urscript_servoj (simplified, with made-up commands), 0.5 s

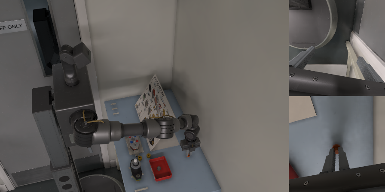R joints 80 3 -125 42 -57 18 47, 640 -177 873, 0 0 -100, 100 0 0, 10. L joints -38 10 -10 84 0 -39 2, 71 274 588, 9 0 -100, 21 98 2, 110. Torso joints 865. Camera 113 -1164 2381, 18 71 -68, 97 -26 -1
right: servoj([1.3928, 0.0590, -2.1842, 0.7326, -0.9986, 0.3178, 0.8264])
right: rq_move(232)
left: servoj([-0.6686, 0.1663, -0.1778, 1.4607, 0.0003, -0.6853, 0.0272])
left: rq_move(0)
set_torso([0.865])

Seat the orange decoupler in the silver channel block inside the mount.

right: servoj([1.5448, 0.2555, -2.0653, 1.3854, -1.0739, 0.0677, 1.1556])
right: rq_move(254)
left: servoj([-0.6631, 0.1655, -0.1775, 1.4494, -0.0016, -0.6799, 0.0278])
set_torso([0.867])
